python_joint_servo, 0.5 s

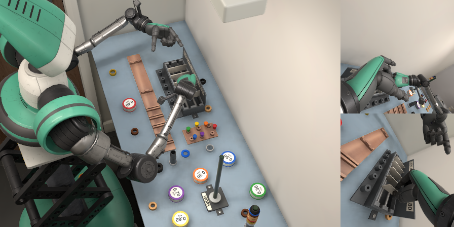R joints 41 22 -38 91 52 -61 -49, 571 -31 71, 37 1 -93, 22 97 10, 0, tips 15 39 124, 16 52 126, 7 45 63, -10 42 56, -22 42 51. L joints 28 19 -2 91 96 -69 21, 538 99 241, -26 -96 -10, -97 26 0, 68, tips 15 10 124, 15 -103 125, 6 -43 75, -10 -40 66, -22 -39 59. Torso joints 243. Base. Camera -47 -1054 1540, 27 53 -80, 89 -46 0
right.servo_j([0.718, 0.393, -0.662, 1.595, 0.915, -1.057, -0.850])
right.gripper.move(0.000)
right.move_thumb(0.015, 0.039, 0.124)
right.move_index(0.016, 0.052, 0.126)
right.move_middle(0.007, 0.045, 0.063)
right.move_ring(-0.010, 0.042, 0.056)
right.move_little(-0.022, 0.042, 0.051)
left.servo_j([0.488, 0.333, -0.029, 1.593, 1.671, -1.209, 0.372])
left.gripper.move(0.068)
left.move_thumb(0.015, 0.010, 0.124)
left.move_index(0.015, -0.103, 0.125)
left.move_middle(0.006, -0.043, 0.075)
left.move_ring(-0.010, -0.040, 0.066)
left.move_little(-0.022, -0.039, 0.059)
torso.move(0.243)
base.move(0.000, 0.000, 0.000)

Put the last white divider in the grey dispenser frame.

right.servo_j([0.704, 0.389, -0.669, 1.571, 0.914, -1.028, -0.870])
right.move_thumb(0.017, 0.050, 0.120)
right.move_index(0.018, 0.040, 0.121)
right.move_ring(-0.011, 0.042, 0.056)
right.move_little(-0.021, 0.041, 0.051)
left.move_little(-0.021, -0.039, 0.058)
